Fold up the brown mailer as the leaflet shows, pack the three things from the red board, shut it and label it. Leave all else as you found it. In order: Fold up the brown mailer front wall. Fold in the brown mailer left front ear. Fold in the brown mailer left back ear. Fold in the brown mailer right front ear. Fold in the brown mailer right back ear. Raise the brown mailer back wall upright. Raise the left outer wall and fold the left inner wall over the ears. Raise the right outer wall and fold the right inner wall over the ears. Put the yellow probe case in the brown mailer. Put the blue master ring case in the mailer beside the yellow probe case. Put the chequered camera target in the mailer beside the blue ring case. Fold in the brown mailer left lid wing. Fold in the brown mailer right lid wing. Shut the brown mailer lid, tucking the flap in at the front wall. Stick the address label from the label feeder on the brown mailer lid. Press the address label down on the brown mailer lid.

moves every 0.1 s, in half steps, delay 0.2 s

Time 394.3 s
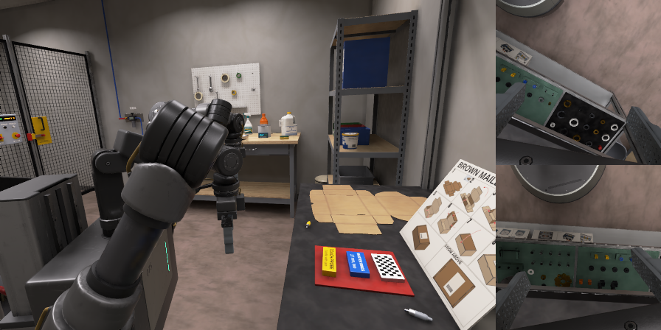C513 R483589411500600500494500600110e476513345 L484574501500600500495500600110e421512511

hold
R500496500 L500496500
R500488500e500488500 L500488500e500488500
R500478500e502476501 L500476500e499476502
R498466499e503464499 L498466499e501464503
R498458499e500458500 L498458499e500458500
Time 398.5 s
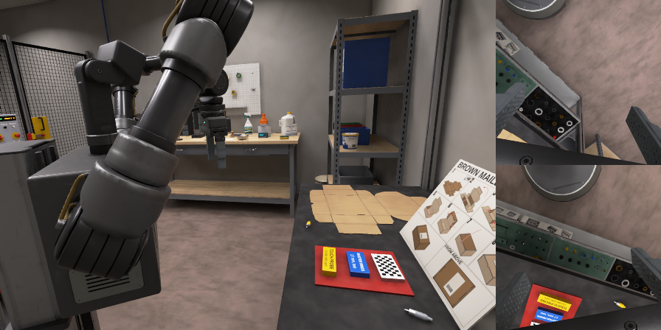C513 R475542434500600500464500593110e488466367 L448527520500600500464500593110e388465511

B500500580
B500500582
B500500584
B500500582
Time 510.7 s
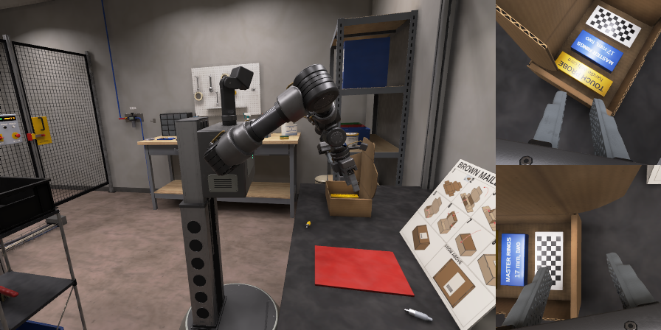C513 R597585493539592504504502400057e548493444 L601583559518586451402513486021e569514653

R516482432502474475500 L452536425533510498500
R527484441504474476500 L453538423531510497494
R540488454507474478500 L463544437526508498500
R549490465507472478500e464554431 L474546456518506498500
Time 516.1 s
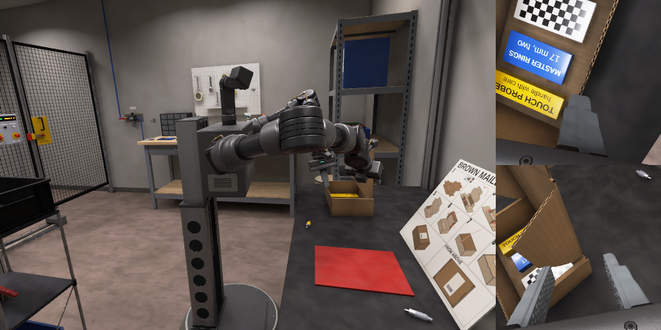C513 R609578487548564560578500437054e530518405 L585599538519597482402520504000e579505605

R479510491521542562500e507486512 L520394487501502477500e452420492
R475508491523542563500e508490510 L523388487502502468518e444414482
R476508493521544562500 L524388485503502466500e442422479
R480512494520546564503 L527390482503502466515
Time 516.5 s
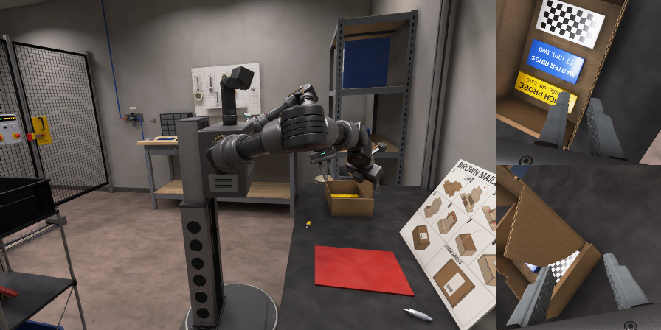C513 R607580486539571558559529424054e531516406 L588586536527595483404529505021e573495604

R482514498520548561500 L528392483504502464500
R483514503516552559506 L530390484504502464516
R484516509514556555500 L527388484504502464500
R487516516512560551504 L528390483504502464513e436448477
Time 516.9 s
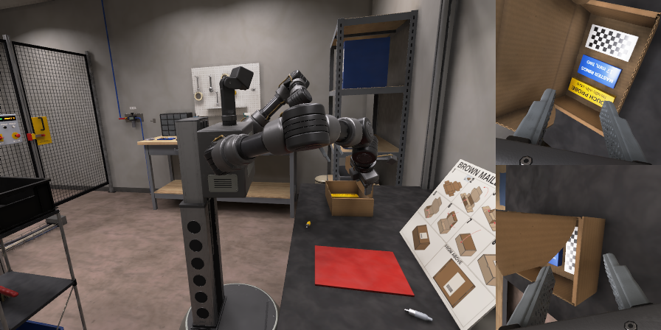C513 R602582484525577559510559420055e533517407 L593562533550585485415552507050e561480600

R491518518507562548500 L538398482504502464500e428448474
R491518521504562548505e522494522 L551408481503502466503e443462474
R491520521502564547500 L562438483500500474500
R492520523502566547505 L569468486499500483500
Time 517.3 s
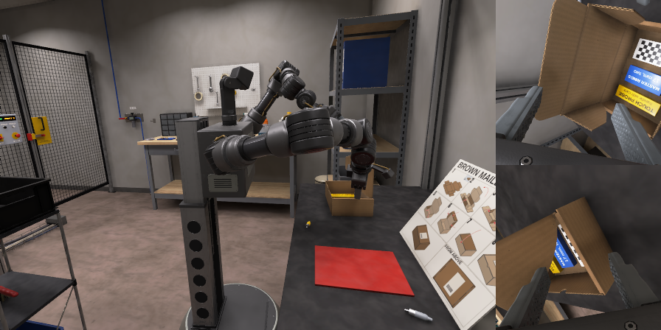C513 R599586487520580556454558433064e536519409 L600539529570570486431572510076e547469595

R493520522502564547500 L574494489499500487500
R493520522504564548504 L575502488499500490500
R490518522505564547500e524504525 L572508485498500492500
R487520523503562545500 L571508487497502493500
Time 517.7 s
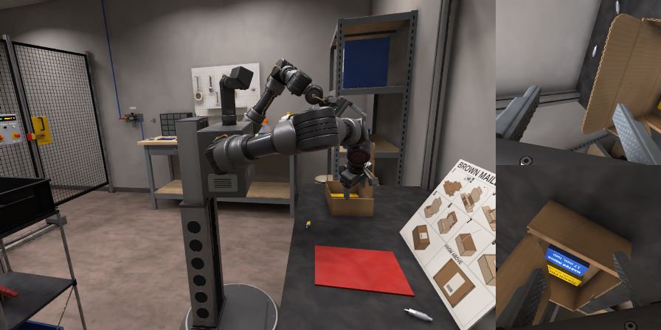C513 R597590492516585550413536467074e541519414 L614530526580559486442581510079e547470591

R491530525502550537500 L570508489497502493500
R497540527501534524500 L568508492497500493500
R501540517501518513500 L542508494
R501530506 L515504496
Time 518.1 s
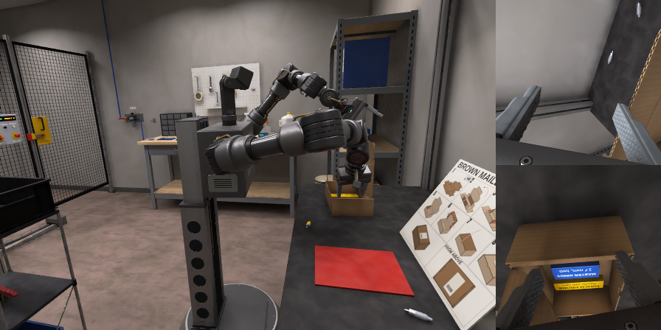C513 R595595497509588546401505509078e547521419 L630531523582555485446584510079e554476588

R497522498 L498500499501500498500
R497522498497500501503
R498522499497500501503
hold
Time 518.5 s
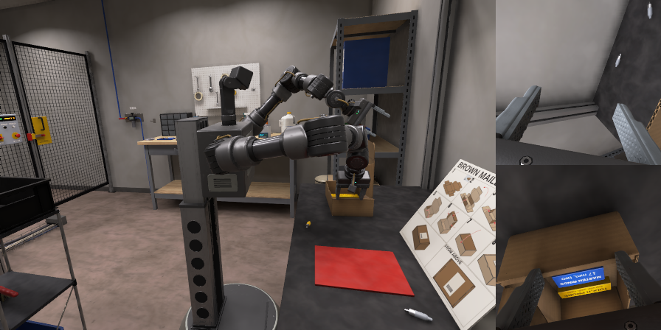C513 R595598499508588547402500517077e549524420 L635532522584553485448585509079e557478587

hold
hold
hold
hold
hold
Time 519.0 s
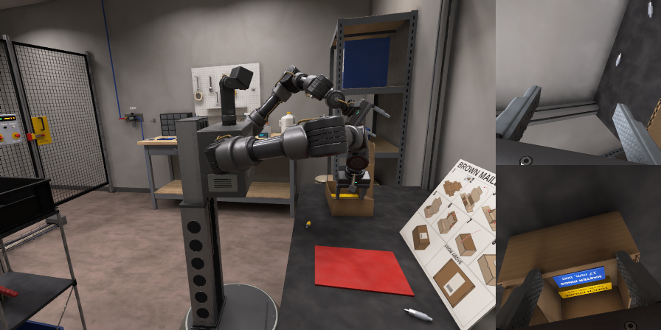C513 R596598499508588548402499518079e549525420 L635532522584553485448585509079e557478587

hold
L506502499
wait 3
L501516498
L497530498
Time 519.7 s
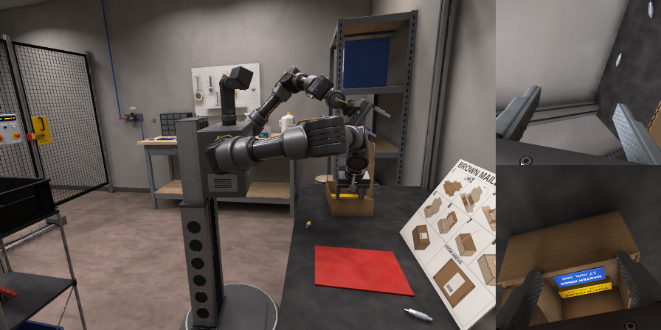C513 R596598499508588548402499518079e549525420 L635532522584553485448585509079e557478587

L493530500
L489522502
L484514502e494494501
L478512504e489490502
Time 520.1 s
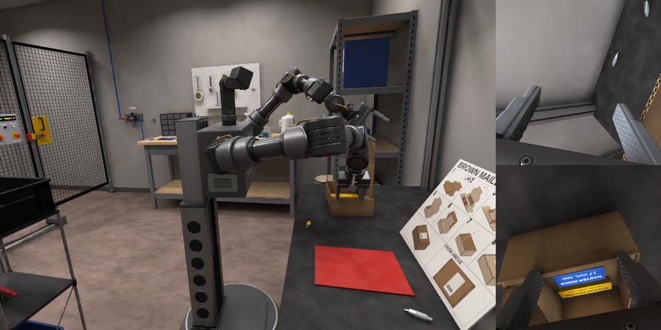C513 R596598499508588548402499518079e549525420 L634537522584553485448585509079e558480586

L460518507e486486503
L447522508
L462522506
L487522501
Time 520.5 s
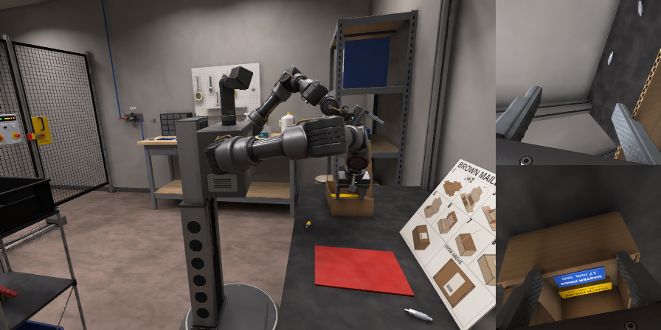C513 R596598499508588548402499518079e549525420 L628538523584552485448585509077e556477587

L497520501499500497500
L493522500500500493500
L487528501499500487500
L484532502498502484500
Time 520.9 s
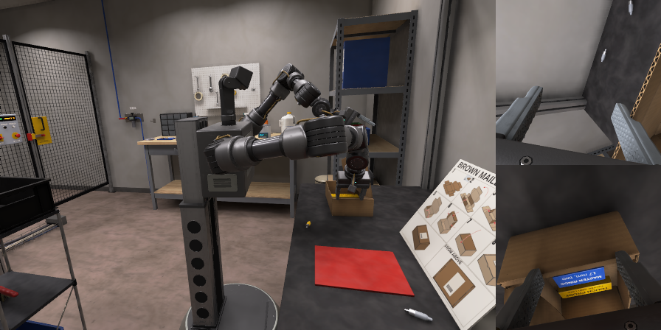C513 R596598499508588547402499518079e549525420 L621540524584552485449585509076e554476587

L487538501498500489500
L493538500
L493534500
L494530501502500501500
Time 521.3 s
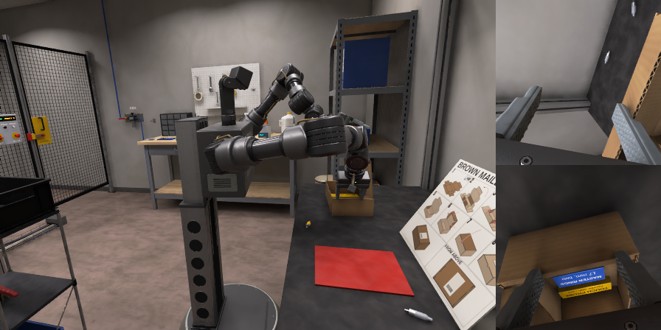C513 R596598499508588547402499518078e549525420 L617544525588545484456589508078e553476584

L500534500504500515500
L508536498505500529500
L513536499505500537500
L513534499506500538500
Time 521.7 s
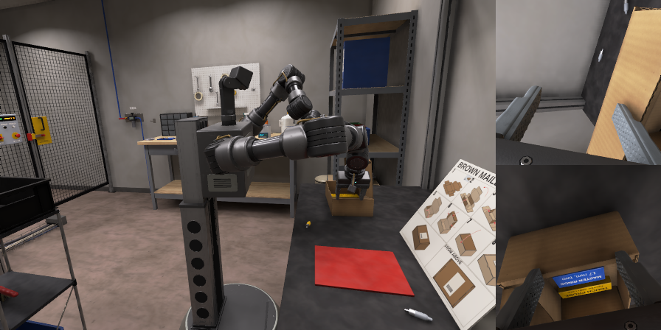C513 R595598499508588548402499518078e549525420 L615549525587548485453588509078e554478582

L513532499508500539500
L513530499508500539500
L513528499505500539500e516518501
L513528499506500538500
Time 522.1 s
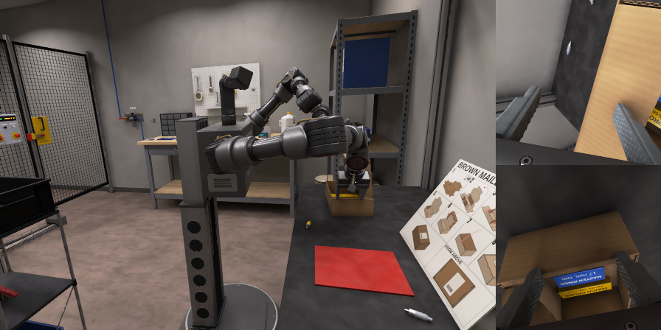C513 R595598499508588548402499518078e549525420 L617555525571569488432572512079e560481587

L513528499506500538500
L513528499506500538500
L514524500506500538500
L513524499506500538500
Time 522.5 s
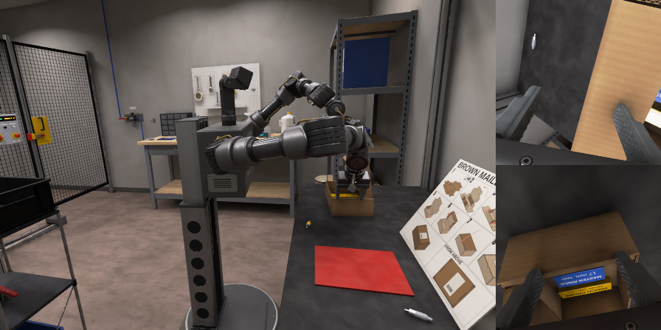C513 R595598499508588548402499518078e549525420 L618560525549587492415550515079e563485586

L512526501506500538500
L509526501507500536480
L496524502507500533500
L483522503504502527463
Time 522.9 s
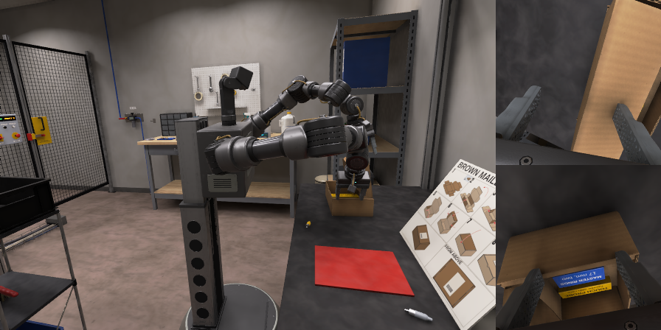C513 R595598499508588548402499518079e549525420 L620564524523597496404523517079e565491577

L476520503502500516500
L472522506501500506479
L472522506499500497500
L475520505500500493494
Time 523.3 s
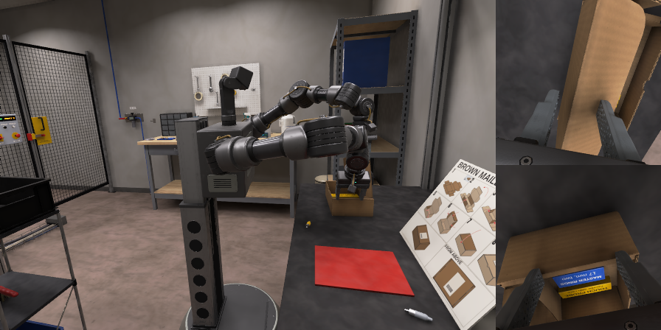C513 R595598499508588548402499518079e549525420 L616567525503600499402504517041e565496569

L478520504499500487500
L475520505498500484500
L471524505498500482500
L465530506496500481500
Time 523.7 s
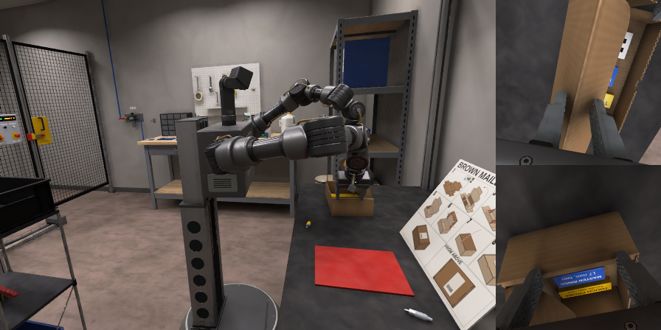C513 R595598499508588548402499518079e549525420 L610570526509600498402509517026e567493578

L462536506494502479500
L465540506497502476500
L471544505495500471500
L473544504495500468500
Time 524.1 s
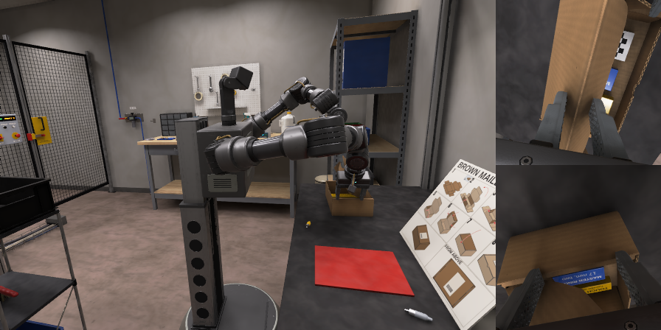C513 R596598499508588547402499518079e549525420 L602574527524597495405525517026e569492588

L478546504495500468500
L482542502495500471500
L492528502498500482500
hold
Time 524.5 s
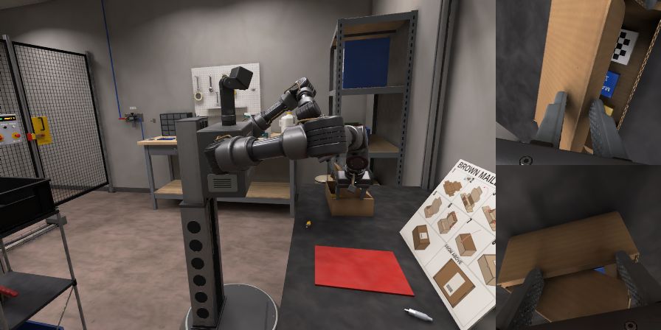C513 R595598499508588547402499518079e549525420 L596582529546588492413547515026e569492587

L503506499500500500500
hold
hold
L497520501498500492500
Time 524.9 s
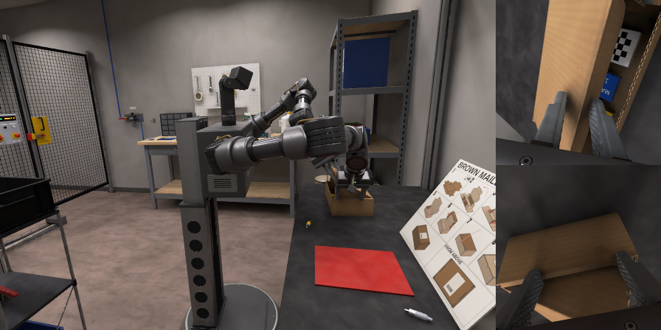C513 R595599499508588547401500517080e549525420 L594585529554584490418555514026e569493584

L492534502497500483506
L487542501498500482500
L487540501499500487519
L486530503502500508500
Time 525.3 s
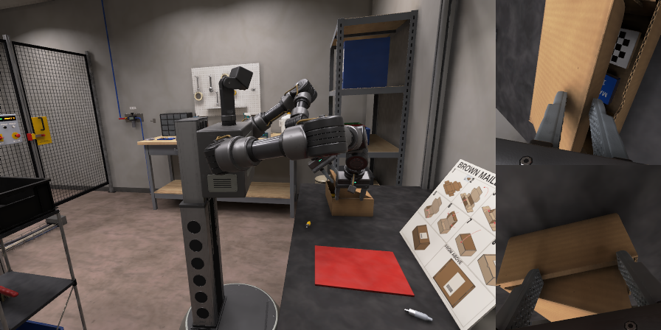C513 R595599499508588547401500517081e549525420 L592589529561579489422562513027e568494580

R501516496497500501496 L482520505506500528510
R493500464492502497500 L479518506506500538500
R484480427488502492489 L482520505506500538500
R479470402484502487500e440464446 L487520501506500538500
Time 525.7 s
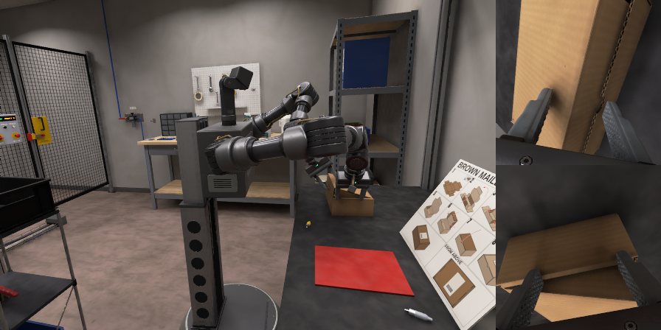C513 R595599498508588547402500517080e549525420 L588595530554584491417554514056e570498577

R472480390481504485494e434470444 L489518498505502537500
R472488390479504484500e433480446 L493518500503502528500
R472492390479504484493e428490445 L497520501502500518500
R471492387479504484500e424496445 L500514500
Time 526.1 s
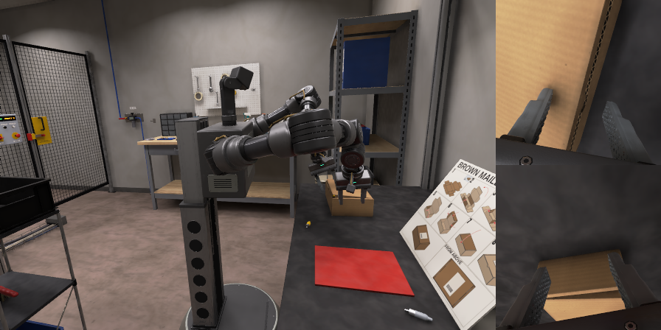C513 R590595477518592536403511519063e537519410 L586599530529595494406530517056e574501586

R470492389479506484494e425500450 L500506500501500503500
R470488389479506484500e423504454
R472488390479504484493e421510457
R472490390479504484500
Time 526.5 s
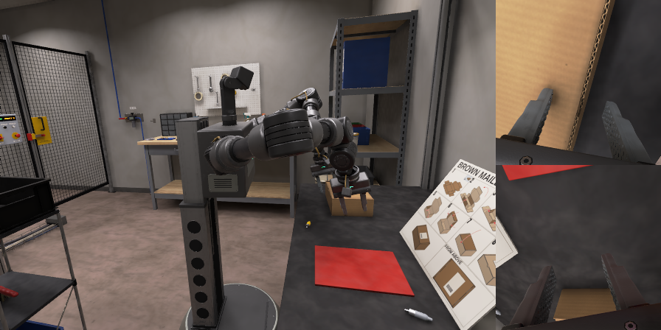C513 R583593453530593521406526520050e521518398 L586601530524597495404524517055e576504587

R470490389479504484495
R466490389479506484500
R465490393482506483496
R461492395484504485500
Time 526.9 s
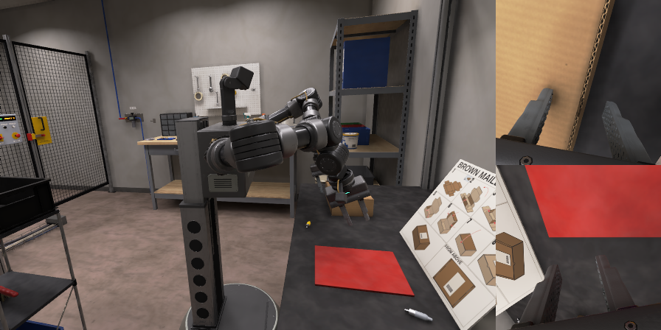C513 R577590430542591507410540518038e503523389 L586601530524597495405524517055e576504587

R457494395484504485497
R453496397487504484500
R450496402489504483500
R444498403491504484500
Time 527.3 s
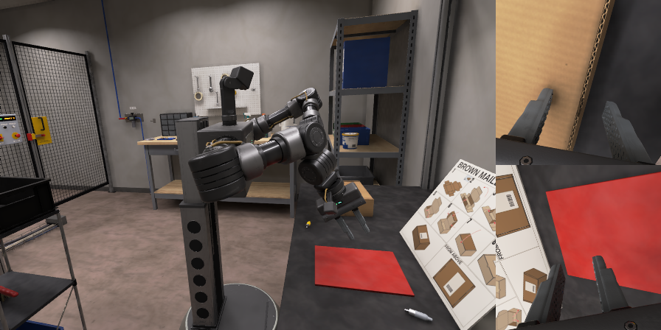C513 R568588407552585495416552516032e482535383 L586601530524597495405524517055e576504587

R443500409493504486500
R438502409496502485500
R437502410496502485500e406554526
R436502412496502485500e402530531
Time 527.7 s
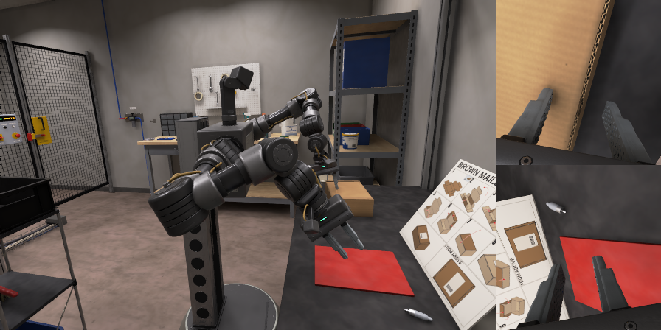C513 R556588387561578489423562514032e461552383 L586601530524597495405524517055e576504587

R433502413496504485500e406514534
R432500414496504485500e423518533
R433502413496502485500
R436502412497502483500
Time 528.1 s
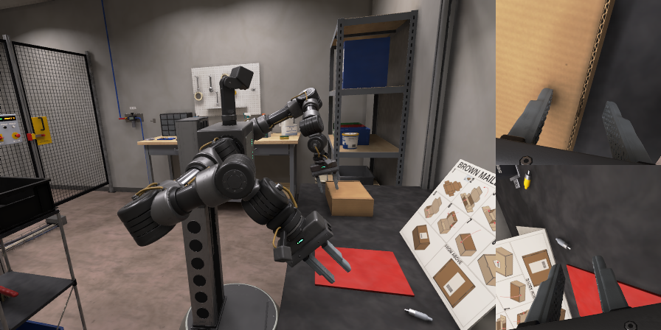C513 R541589368569571486430570514032e441560390 L586601530524597495405524517055e576504587

R435504414497502486500
R433502413497502486500e472516520
R433502413497502486500e481510514
R433504413497502486500e490504508
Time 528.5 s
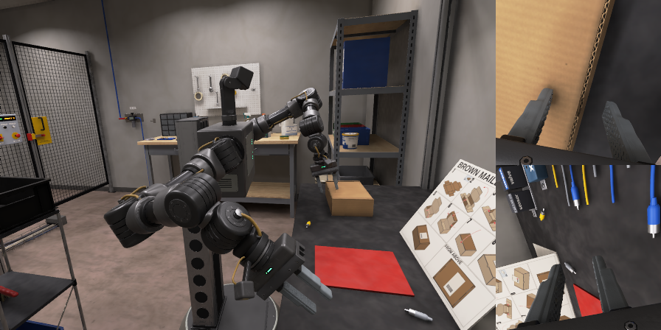C513 R527589350576563484438578512032e429564396 L586601530524597495405524517055e576504587

R439506411497502486500
R452514406498502489500
R468526400497502493500
R490538400498502496500
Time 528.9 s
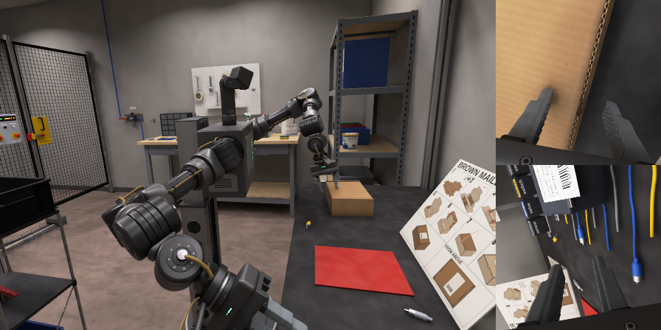C513 R513590331582554483447584512032e428565398 L586601530524597495405524517055e576504587

R501540407
R504526440
hold
hold
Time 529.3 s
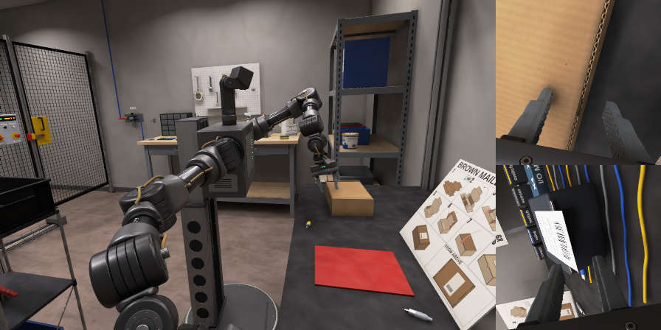C513 R510597311584551482450586511032e442555389 L586601530524597495405524517055e576504587

hold
hold
hold
R517500492 L502458504
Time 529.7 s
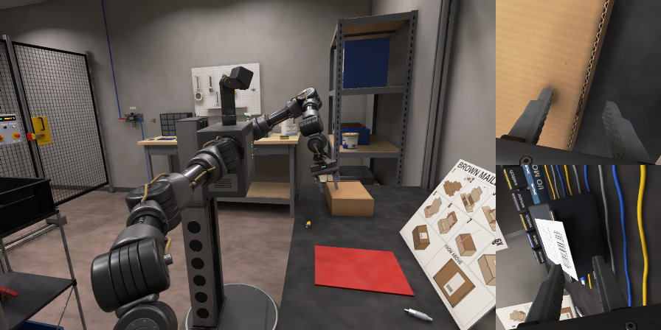C513 R510598310584551481450586511032e446554387 L586601530524597495405524517055e576504587

R533502483 L504420515e472440527
R539500480 L512416539e473440552
R534500482500500500468 L523438566
R524500489 L530458585
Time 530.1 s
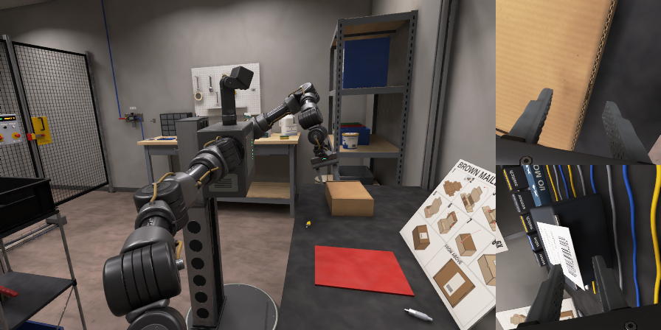C513 R515598307584552482450586511032e451553386 L587590532524597495405525517055e573498590

R509494497 L534474597
R500476500 L533480599
R496456502499502502500 L532480596
R492452504 L534480594e481496586
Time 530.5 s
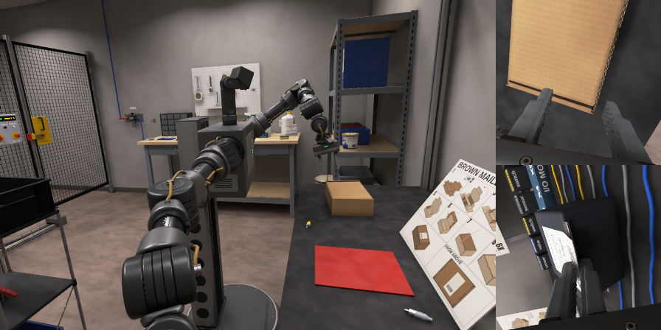C513 R519597305584551482450586511003e458552384 L593582551524597495405524517055e571492608

R497442512500500500500 L533480599e475496584
R508430532 L532482596
R515422553500498500500 L531484588
R526436573501498503500 L520488557
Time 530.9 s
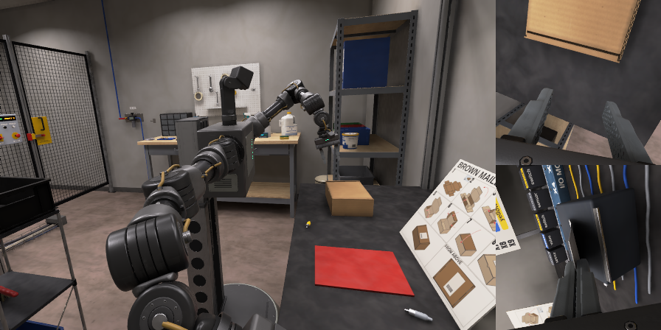C513 R518586307583552481449585512000e457547384 L601578571524597495405524517055e568492628

R540464584501496503500 L507494522
R557488588502494504500
R563500590501494506500
R565502591501494506500e490526508
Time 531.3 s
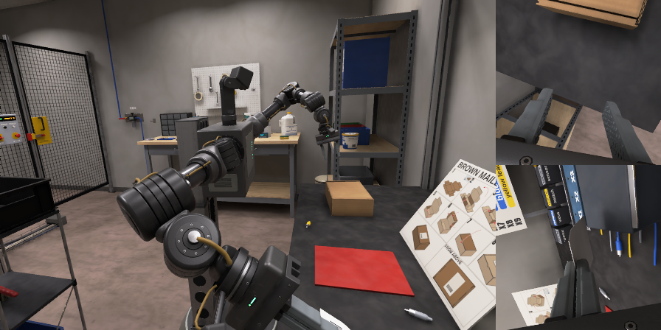C513 R525574323582554482447584511000e443552388 L604576581524597495405524517055e565493639

R564500595501494506500e501520503
R564500595503494507500e507510500
R562500594503496507500e512502496
R562502591503494507500e519498493
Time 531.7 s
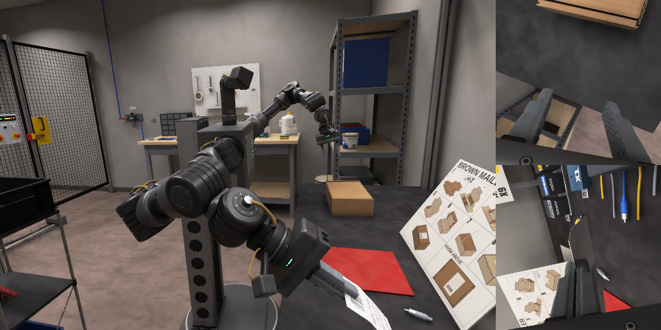C513 R539575342580558485443582509000e441557390 L604576580524597495405524517055e565493639

R562500591501494506500e525494491
R563500592501494506500
R562500591501494506500
R559502592503496507500
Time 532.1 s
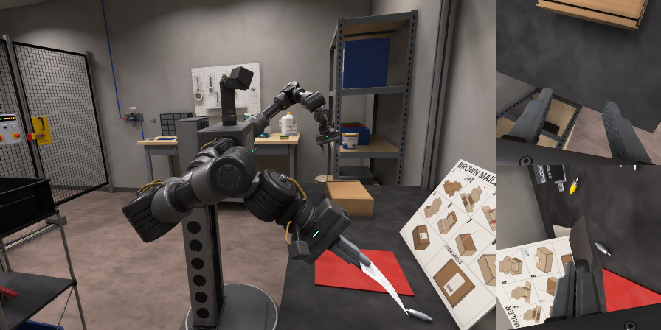C513 R552575361578561488439579508000e445557388 L604576580524597495405524517055e565493639

R558500594503496507500
R556498592503496507500
R553498593500496507500
R551498596500496507500
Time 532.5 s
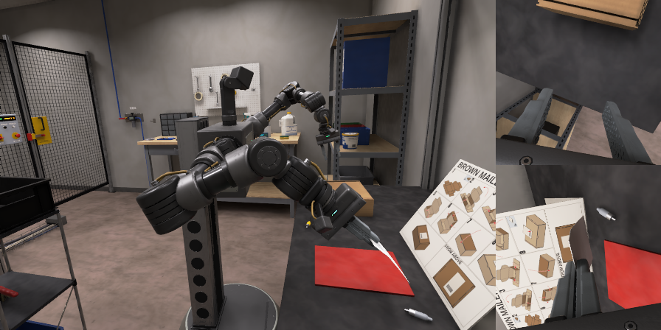C513 R565575380575565491435576507000e454551385 L604576580524597495405524517055e565493638

R549496597502498508500
R544496596503500509500
R543494598502500511500e604448506
R541494601501500510500e608442514
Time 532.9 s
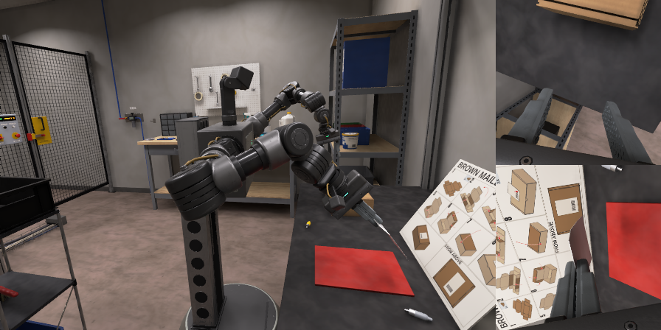C513 R576575400571570492431572507000e471543382 L604576580524597495405524517055e565493638

R536492601501500510500e609440524
R534494601502502511500e605430534
R532492603502502511500e603408551
R529490605501502513500e597396564
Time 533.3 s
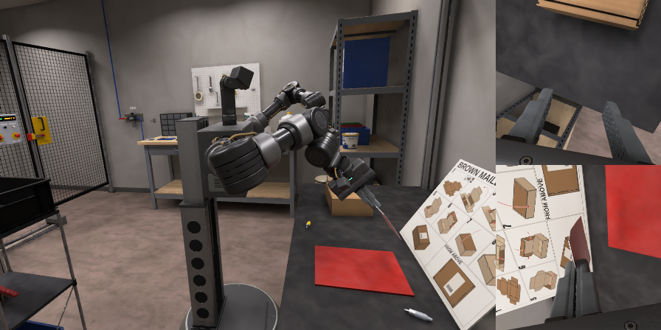C513 R585573422566575493426567508000e493532385 L604576580524597495405524517055e565493638

R525490603501502513500e587392579 L499500502
R527490604501504513500e582394590
R525490603501504513500e580414596
R524490605502502511500e576438596
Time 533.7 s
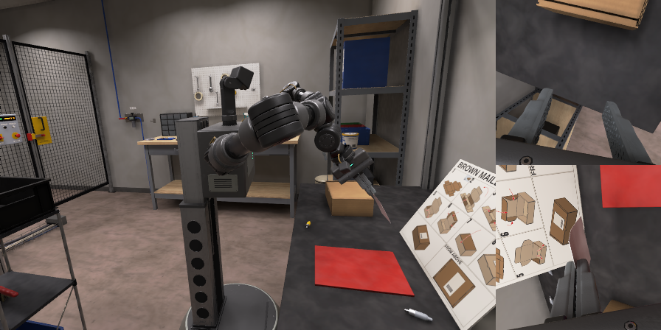C513 R591572444559580492420560510000e514511398 L604576580524597495404524517055e565493638

R526492606502502511500e571454595
R525494603502502508500
R524496605502502508500
R523498606503502507500e546462605
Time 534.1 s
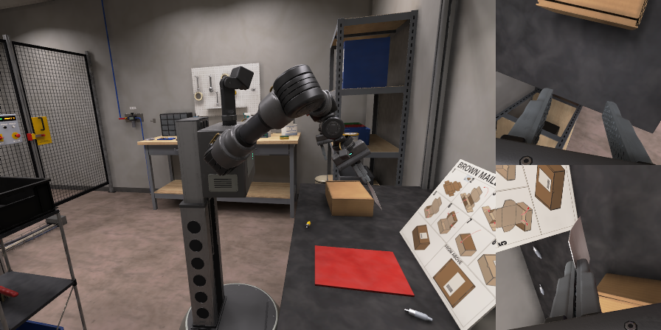C513 R597570466552585492416553513000e531496418 L604576580524597495405524517055e565493639

R523500606501500506500e537462611
R521498605499500504500
R520500607
R521502605501500503500
